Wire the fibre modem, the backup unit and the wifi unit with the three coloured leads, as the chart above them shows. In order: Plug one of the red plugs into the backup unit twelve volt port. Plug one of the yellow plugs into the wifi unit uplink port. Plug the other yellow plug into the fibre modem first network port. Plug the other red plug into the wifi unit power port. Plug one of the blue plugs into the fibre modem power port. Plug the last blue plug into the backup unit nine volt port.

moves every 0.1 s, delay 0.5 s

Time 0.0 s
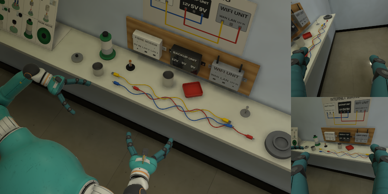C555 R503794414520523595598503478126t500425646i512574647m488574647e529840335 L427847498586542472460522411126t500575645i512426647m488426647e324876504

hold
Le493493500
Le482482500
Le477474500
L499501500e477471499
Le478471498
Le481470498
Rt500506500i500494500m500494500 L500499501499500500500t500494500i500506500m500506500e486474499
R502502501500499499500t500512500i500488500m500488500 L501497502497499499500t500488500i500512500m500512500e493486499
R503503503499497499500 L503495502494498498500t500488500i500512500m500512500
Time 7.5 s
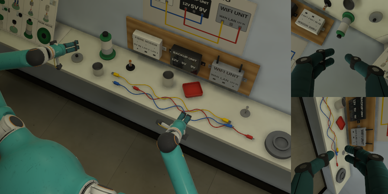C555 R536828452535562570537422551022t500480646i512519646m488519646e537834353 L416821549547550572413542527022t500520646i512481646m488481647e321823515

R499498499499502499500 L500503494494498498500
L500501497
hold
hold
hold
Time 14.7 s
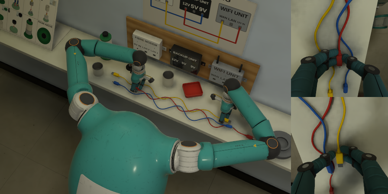C555 R592888495502600495548503588010t500485646i512509646m488515647e619837429 L490886540495600503447500415005t500511645i512490646m488488647e420829553

R500490500
hold
hold
hold
R499499502500498500500 L502496500500502500500
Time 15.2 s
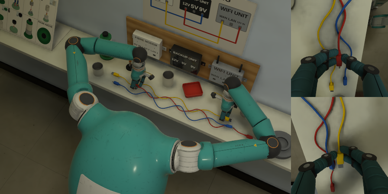C555 R592883495502600495548503588007t500487645i512509646m488514646e619835429 L490881540495600503447500415005t500511645i512490646m488488647e420826553

R498496503501495500500 L504491501500504500500
R497492506501491500500 L508483502500509500500
R495489508501487500500 L511476503500513500500
R493487510502483500500e498488510 L514470504500516500500
R493485511502482500500e498485510 L515468504500518500500
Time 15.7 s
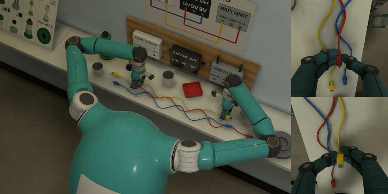C555 R591881495502600495547503588007t500487645i512509646m488514646e619835430 L490880540495600503446500416005t500511645i512490646m488488647e420826553

R493484511502482500500e497492512 L515469504500518500500
R493486511502482501500e497495511 L515472505500518500500e513480499
R493489511502482501500e497489509 L516478505500518499500e512478498
R493491511502482500500e497489509 L516485504500518499500e512487499
R492493511502482500500e497496510 L515492504500518500500
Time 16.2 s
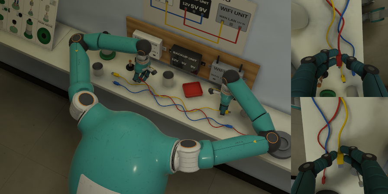C555 R589875500503600498523501597007t500487645i512509646m488514646e619831434 L496866541497600504427500432005t500511645i512490646m488488647e426821554

R492495511501481501500e497499510 L515497504500518500500
R493496511502481501500 L516499504500519499500
R493496511502482501500 L515500504500519499500
R493496510502482501500 L515501504500518499500
R493496511502482501500 L515500505500518499500
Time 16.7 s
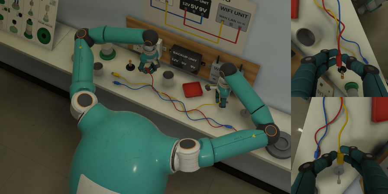C555 R585869506503600503488498599007t500487645i512509646m488514646e617827440 L505856543499600505408501461005t500511645i512490646m488488647e434813553

R493496511501482501500 L516500504500518500500
R493496511501482501500 L515501504500518500500
R493496511501482501500 L515503504500518500500
R493497511501482501500 L515505504500518499500
R493498512501481502500 L515509504500519499500
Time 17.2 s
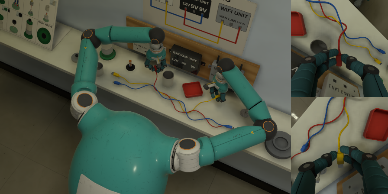C555 R581866512499600506454494589007t500487645i512509646m488514646e615828445 L513855546502600505400502496005t500511645i512490646m488488647e441815553

R493500513501482502500 L515513504500518500500
R495500512501484501500 L514515504500516500500
R496500511501486501500 L512514503500515500500
R497500508501489501500 L508510503500511500500
R497500505501493501500 L505506502500506499500
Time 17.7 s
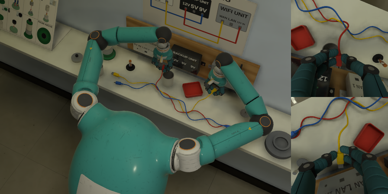C555 R577865519494600506426492567007t500487645i512509646m488514646e613829451 L522858548504600504405503531005t500511645i512490646m488488647e448818553

L503503501500503499500
L501501499500501500500
hold
hold
R503500505 L503498505
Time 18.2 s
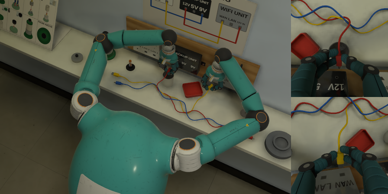C555 R575865524491599506413489548007t500487645i512509646m488514646e611830456 L528864549505600502415503552005t500511645i512490646m488488647e452822553

R506500510 L506497509499500499500
R506500511499499499500 L508497511
R505501510 L507498511
R505501509501500499500 L506499509
R505500508502500499500 L505500508501500499500e502496499
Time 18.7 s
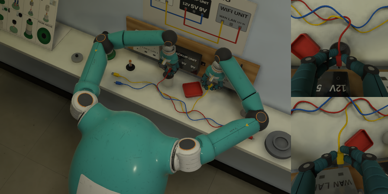C555 R575865525491599506413489548007t500487645i512509646m488514646e610830456 L528864550505600502415503553005t500511645i512490646m488488647e453822552

R505500509503500499500 L504500508502500498500
R505500510504500498500 L504500509504500498500
R505501511504501498500 L505501510504500498500
R506500512505501498500 L506501511503500498500
R505501510 L505501511
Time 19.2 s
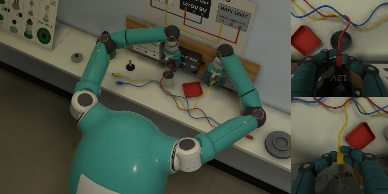C555 R578865530492600506412490547007t500487645i512509646m488515647e609830460 L532863555506600502415505553005t500511645i512490646m488488647e456821552

hold
R503500505500501501500 L502500505500499500500
R502500502498501502500 L501500502498499501500
R500499500496500502500 L500500500497499501500
R499499498496500502500 L499500498497500501500
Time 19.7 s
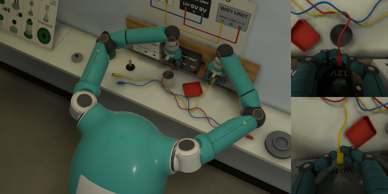C555 R579865532495599511412490546008t500487645i512509646m488514647e608830460 L533863557509599506416504554005t500511645i512490646m488488647e456821551

R499499498
hold
R499499498
hold
Rt500522489i500483492 Lt500478488i500516493m500520491
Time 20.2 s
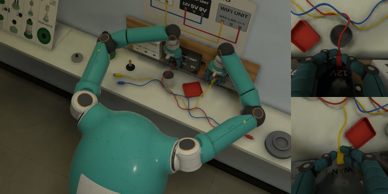C555 R579865532492599506412490547007t500487645i512509646m488514647e608830461 L533863557507600502415505553005t500511645i512490646m488488647e456821552

Rt500515492i500489494m500487494 Lt500485492i500510495m500514493
R499499499t500502498i500502499m500498498 L500500499t500498498i500500499m500502498
Rt500492501i500511501m500505500 Lt500508501i500492501m500494500
Rt500491501i500512501m500506500 L500498499t500509501i500491501m500493500
R500493498t500491501i500511501m500506500e501493499 L499493499t500509501i500491501m500493500
R501487496501501500500t500495501i500505500m500503500e503485495 L497487499501499500500t500505500i500496500m500496500
R504484489501505499500t500499500i500501500e506481489 L491484497501495500500t500501500i500499500m500499500
R507484482501509499500e509484483 L486483495501490499500
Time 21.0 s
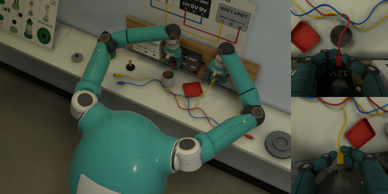C555 R579865532492599506413490547012t500485644i512511646m488516646e608830461 L533863557507600501415505553009t500513645i512488646m488486647e456821551

R510491475500514499500 L480491494501485500500
R513497472499518499500t500503500i500497500m500497500 L477497495500482500500
R514500471499519499500t500505499i500496499m500496499 L476500495499482500500
R514501471499519499500t500502500i500498500m500498500 L475500495500481501500
R514502473499518499500t500505499i500495499m500496499 L475500496500481501500
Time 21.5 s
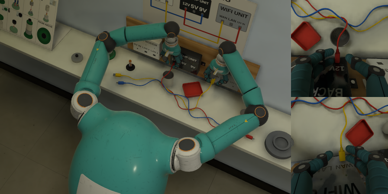C555 R581858527493599507416490553027t500478645i512521647m488521647e610823456 L529857556507600503411505546023t500521645i512481646m488480647e453817552

R515504475499518499500t500499500i500501500m500500501 L475501497499481501500e477495500
R516507476498519499500i500501500 L474503499499481501500
R517509477498519499500t500498501 L475504501500482500500
R517511478498518499500 L475507504500482500500
R517510479499518499500 L474508507500481501500
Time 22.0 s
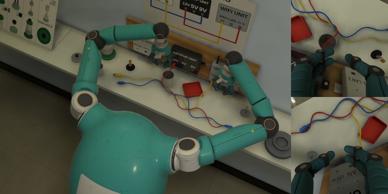C555 R589858510499600508442492581018t500482645i512517646m488517646e617821440 L514856553505600506400504509023t500520646i512481646m488481647e441817553

R518510479499518499500 L473509509499481501500
R518510479499519500500 L473509509499481500500
R517511480499519500500 L474509509500482500500
R518511479498518499500 L474509509500482501500
R518511478498518499500 L473509509499481501500
